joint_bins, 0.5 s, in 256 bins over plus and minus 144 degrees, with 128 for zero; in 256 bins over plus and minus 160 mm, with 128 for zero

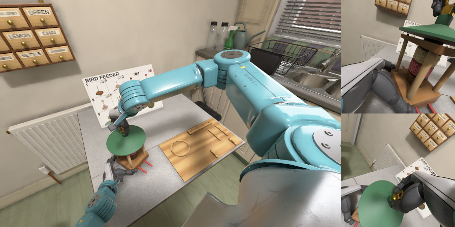R joints 99 50 -100 116 51 -67 71, 523 -191 966, 0 -2 -100, 100 9 0, 21, tips 15 29 124, 22 65 125, 4 65 125. L joints 38 1 -69 65 -25 -26 130, 517 -152 776, 18 -82 -54, -98 -21 -1, 96, tips 15 15 120, 22 -108 123, 5 -106 126. Torso joints 304. Base. Head -45 41. Camera 129 -60 1369, 54 -54 -65, -70 -71 0

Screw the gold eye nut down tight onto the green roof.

128 131 128 116 164 144 63 62 128 126 128 127 129 128 128 129 128 128 128 128 128 128 128 128 244 128 128 128 128 128 128 128 128 128 128 128 128 128 128 128
